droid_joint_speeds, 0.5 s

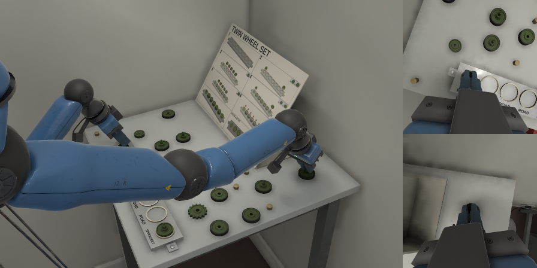R joints -10 51 39 3 -60 -5, 798 -74 833, 48 13 -87, 26 -97 0, 9. L joints 18 -14 136 6 -97 -11, 403 298 844, 43 4 -90, 9 -100 0, 5. Torso joints 602. Base. Camera 131 -712 1596, 38 71 -59, 87 -49 -4

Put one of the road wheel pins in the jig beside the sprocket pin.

[0.00, 0.01, -0.02, 0.00, 0.01, 0.00, 1.00, 0.04, -0.10, 0.03, 0.05, 0.19, -0.04, 0.81, 0.000, 0.000, 0.000, 0.000]
